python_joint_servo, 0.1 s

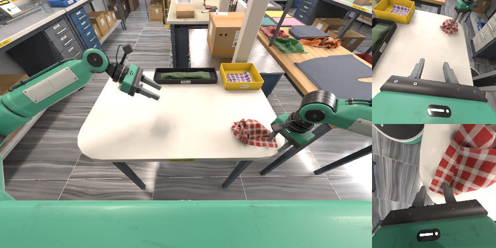R joints 105 80 -114 133 85 -80 -65, 399 -358 13, 2 1 -100, 88 47 2, 43. L joints 71 53 -65 109 117 -59 -44, 554 113 146, 1 -82 -58, -100 -1 -1, 50. Torso joints 525. Base. Head 0 52. Camera 128 0 489, 61 0 -79, 0 -100 0
right.servo_j([1.835, 1.394, -1.998, 2.324, 1.484, -1.396, -1.130])
right.gripper.move(0.043)
left.servo_j([1.240, 0.926, -1.137, 1.905, 2.036, -1.027, -0.759])
left.gripper.move(0.050)
torso.move(0.525)
base.move(0.000, 0.000, 0.000)
head.move(-0.001, 0.908)

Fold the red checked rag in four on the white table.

right.servo_j([1.826, 1.407, -2.000, 2.329, 1.467, -1.373, -1.136])
right.gripper.move(0.040)
left.servo_j([1.240, 0.924, -1.138, 1.903, 2.036, -1.028, -0.759])
